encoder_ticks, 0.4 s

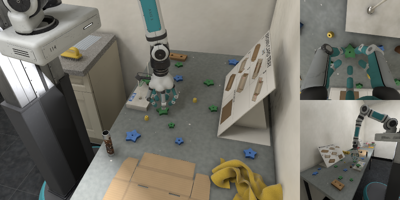R joints -28 55 115 0 9 -21, 428 195 857, 0 0 -100, 65 76 0, 50, tips 0 -33 146, 31 -10 146, 19 27 146, -19 27 147, -31 -10 146. Torso joints 868. Base. Camera 818 -552 1568, -40 66 -64, 88 46 -7
1731,2679,3361,2043,2152,1805,50,0,-33,146,31,-10,146,19,27,146,-19,27,147,-31,-10,146,868,0,0,2048

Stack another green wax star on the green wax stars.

1730,2749,3317,2039,2128,1804,50,0,-33,146,31,-10,146,20,27,146,-19,27,147,-31,-10,146,868,0,0,2048
